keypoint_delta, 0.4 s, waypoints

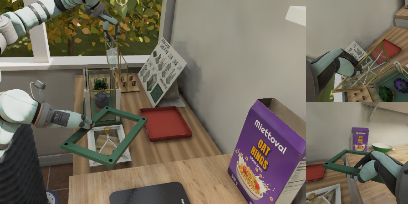R -149 435 546, 40 69 60, 90 -16 -41, 3, tips 10 25 104, 13 52 105, 5 30 62. L -150 325 990, 1 100 -3, -94 0 -34, 0, tips 13 -33 104, 16 -44 103, 4 -43 101. Base. Camera 712, 5 53 85, 100 -9 0

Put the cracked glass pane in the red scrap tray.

R500500499504498499496500503t504527488i505472485m500500500 L500499499496501500504501503t501484493i501508497m500507496 B553501374
